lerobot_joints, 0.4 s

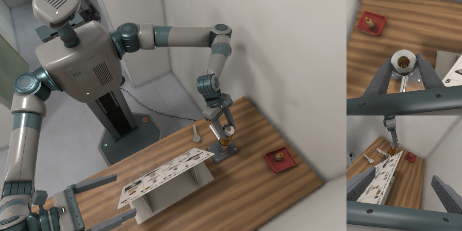R joints 73 33 -30 83 -74 88 -52, 693 -136 445, 12 88 -47, 96 2 28, 128. L joints 83 57 -76 114 -118 86 65, 674 345 225, 50 9 -86, 17 -98 0, 54. Torso joints 724. Base. Camera 905 -41 1078, -45 25 -86, 59 81 -8
{"right_j1.pos": 73.0, "right_j2.pos": 33.0, "right_j3.pos": -29.5, "right_j4.pos": 83.1, "right_j5.pos": -74.2, "right_j6.pos": 88.0, "right_j7.pos": -52.0, "right_grip.pos": 100, "left_j1.pos": 82.9, "left_j2.pos": 57.0, "left_j3.pos": -75.5, "left_j4.pos": 114.3, "left_j5.pos": -118.3, "left_j6.pos": 86.3, "left_j7.pos": 65.4, "left_grip.pos": 42, "t1.pos": 723.7, "forward.pos": 0.0, "left.pos": 0.0, "turn_left.pos": 0.0}

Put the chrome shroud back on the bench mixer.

{"right_j1.pos": 73.0, "right_j2.pos": 33.0, "right_j3.pos": -29.5, "right_j4.pos": 83.1, "right_j5.pos": -74.1, "right_j6.pos": 88.0, "right_j7.pos": -52.0, "right_grip.pos": 100, "left_j1.pos": 79.0, "left_j2.pos": 57.3, "left_j3.pos": -76.6, "left_j4.pos": 114.4, "left_j5.pos": -122.0, "left_j6.pos": 83.3, "left_j7.pos": 66.4, "left_grip.pos": 34, "t1.pos": 723.8, "forward.pos": 0.1, "left.pos": -0.1, "turn_left.pos": 0.0}
